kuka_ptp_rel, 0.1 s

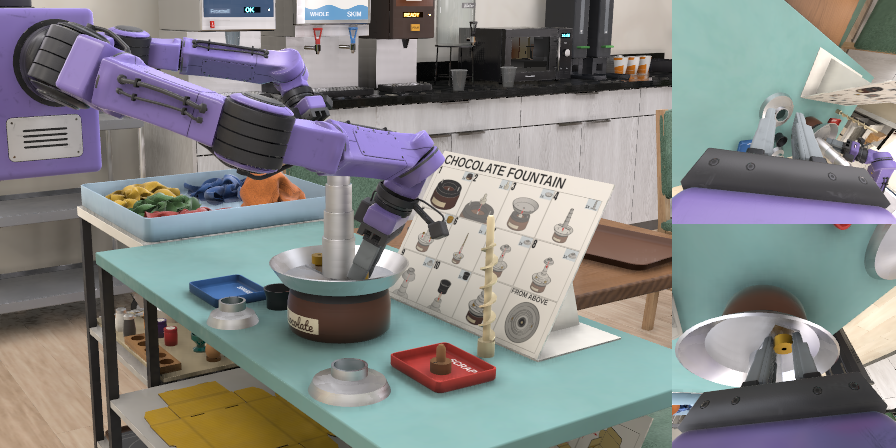R joints 61 58 106 78 -46 -105 -78, 495 -327 118, -25 34 -91, -80 -61 -1, 25. L joints 90 22 79 46 -31 -77 -133, 684 110 229, 9 -53 -84, 15 -83 54, 26. Torso joints 823. Base. Camera -309 -1543 537, 51 83 -23, 85 -53 0

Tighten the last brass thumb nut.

R: PTP_REL {A1 -1.73, A2 3.61, A3 0.42, A4 4.72, A5 -3.64, A6 8.24, A7 7.99}
R: GRIP(17.1)
L: PTP_REL {A1 -0.01, A2 -0.05, A3 0.01, A4 -0.10, A5 0.03, A6 -0.06, A7 -0.01}
